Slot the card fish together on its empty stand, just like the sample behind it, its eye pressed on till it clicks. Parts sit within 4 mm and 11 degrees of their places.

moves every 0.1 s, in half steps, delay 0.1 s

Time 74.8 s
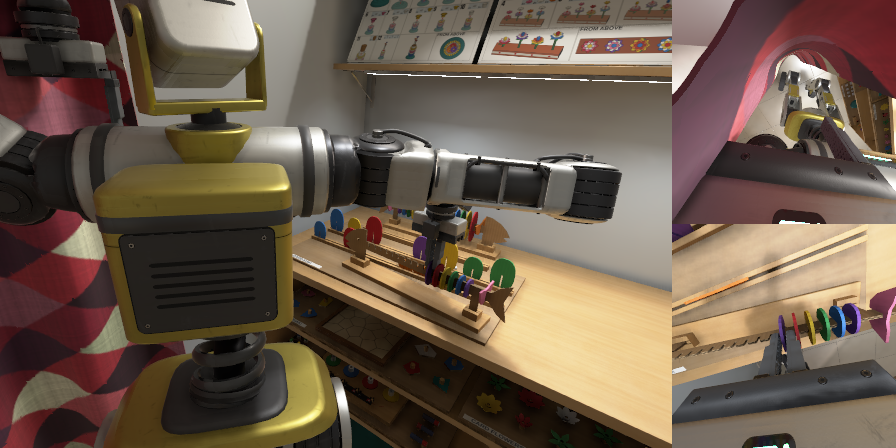C523 R560605438500600500572500430009e588537372 L400526387500600501598500522110e357481330

R500458506500514500500
R500472519500538500511
R499490535500562500500
R500508552500580500500
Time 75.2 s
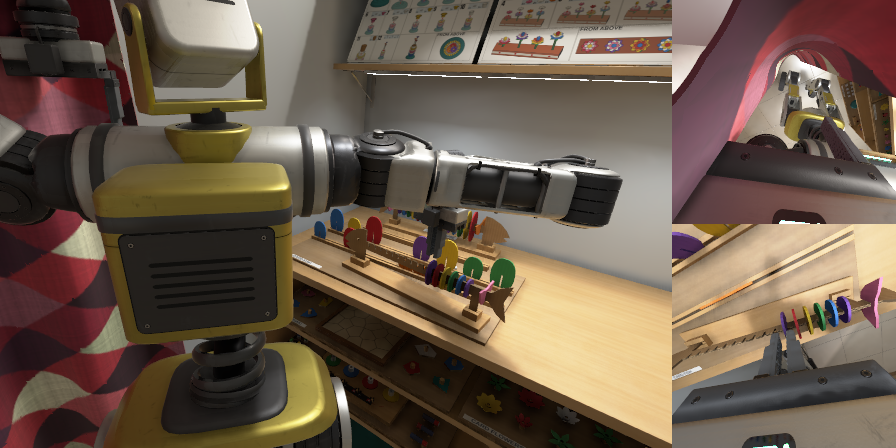C523 R560598439500600500562500421011e588538373 L400526387500600501598500522110e357481330

R501524561500588500500
R502536564500592500500
R501544563500592500500
R501550563500590500500
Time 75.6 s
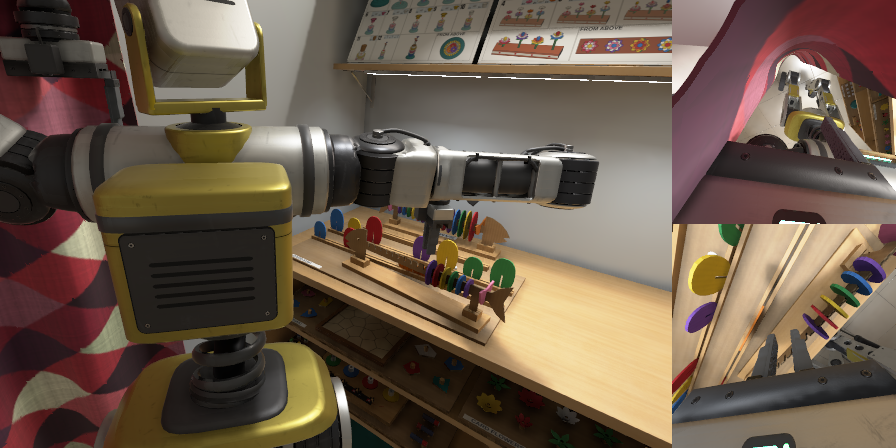C523 R560602452500600500503500400020e588535386 L400526387500600501598500522110e357481330

R502552553500582500500
R500552538501570498500
R500542521501546498500
R499526508502520501500
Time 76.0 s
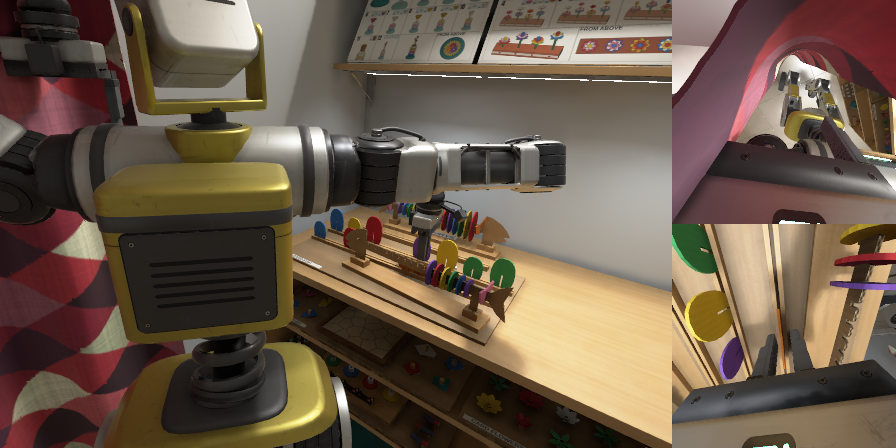C523 R560612462500600499450499414020e585534400 L400526387500600501598500522110e357481330

R501512503
hold
hold
R501502498
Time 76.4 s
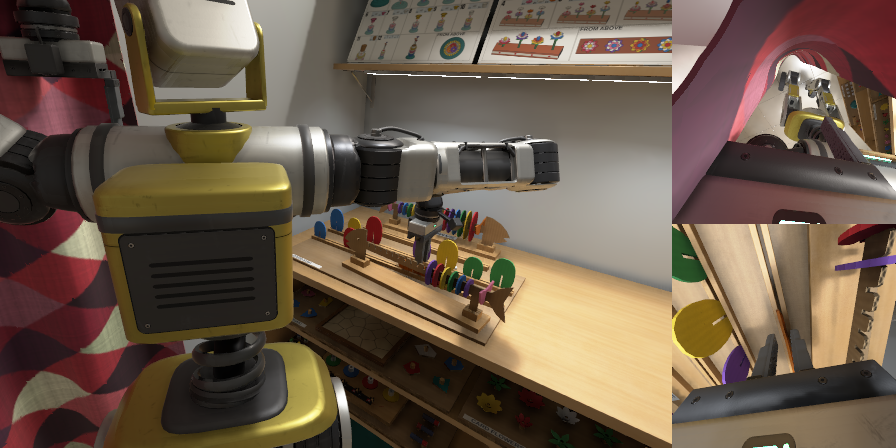C523 R560617464500600500437500422020e584534402 L400526387500600501598500522110e357481330

R501518498
R501532498
R500530500
R500520500500500500480
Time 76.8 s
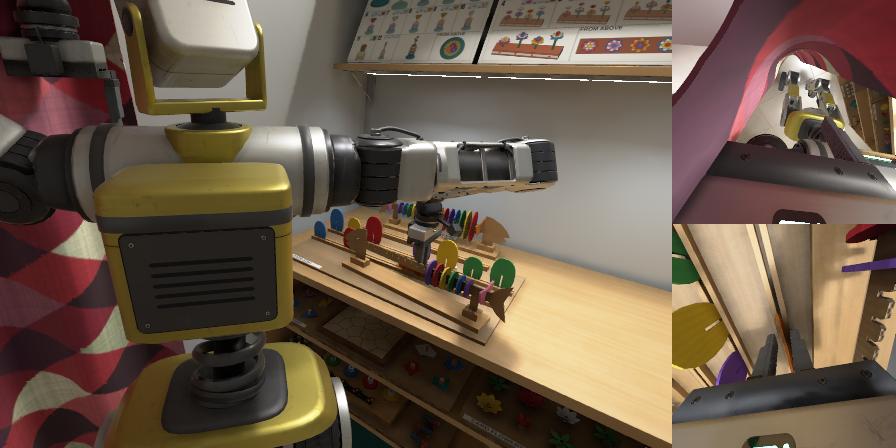C523 R561621464500600500438500422020e584535403 L400526387500600501598500522110e357481330

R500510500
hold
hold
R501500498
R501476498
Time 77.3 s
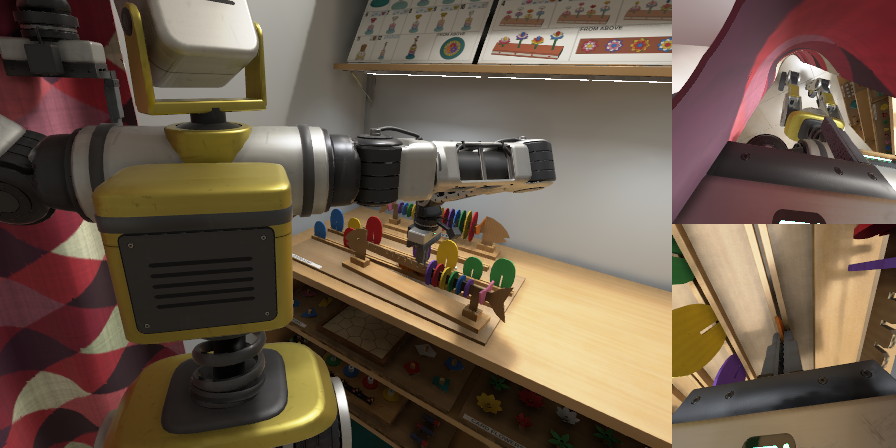C523 R561623464500600500438500422003e583535404 L400526387500600501598500522110e357481330

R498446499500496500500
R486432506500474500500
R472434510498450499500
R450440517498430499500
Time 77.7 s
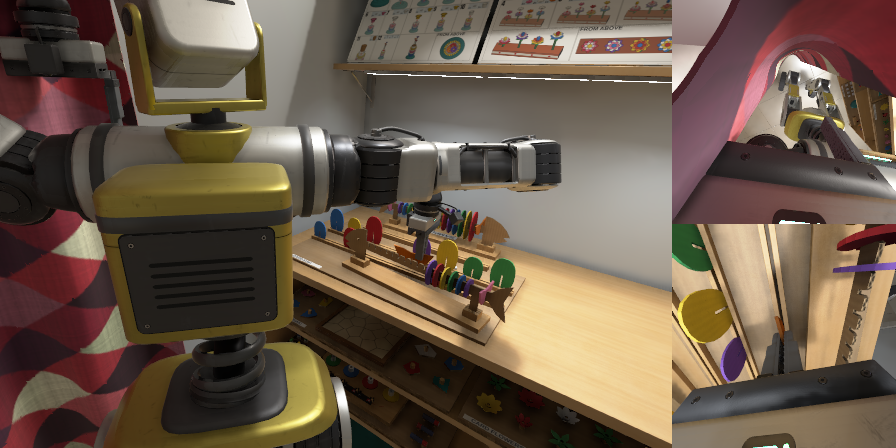C523 R559614464500600500444500417004e584534401 L400526387500600501598500522110e357481330

R432444522500416500500
R424448526500412500500e481484544 Le500502500
R424454526500410500500e477480551
R426462527500410500500e473480552
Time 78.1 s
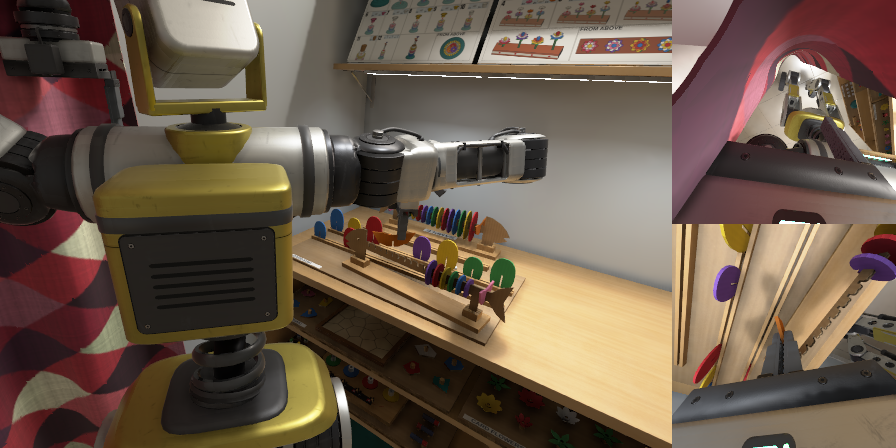C523 R544600470500600500509500400003e582532408 L400526387500600501598500522110e357481330

R429476523500412500500
R444488518500422500500
R462500513499438502500
R481508506501466503500
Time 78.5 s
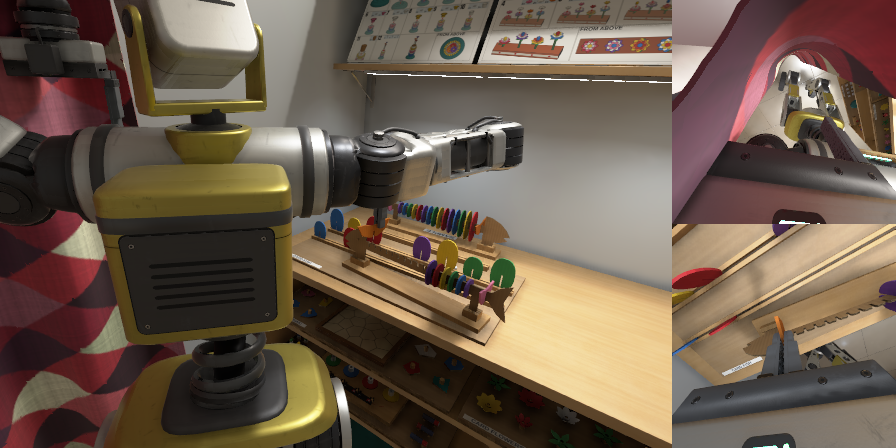C523 R530595474501600500565499424003e576529419 L400526387500600501598500522110e357481330

R495512503
R500512500
R502510501
hold
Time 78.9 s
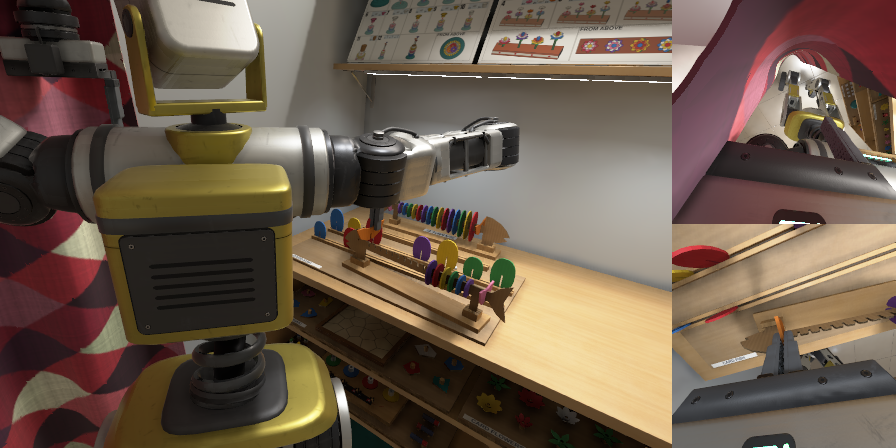C523 R529597475499600500572501430003e575529420 L400526387500600501598500522110e357481330

hold
R500500500
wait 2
R498506499
R499514497
R499520497
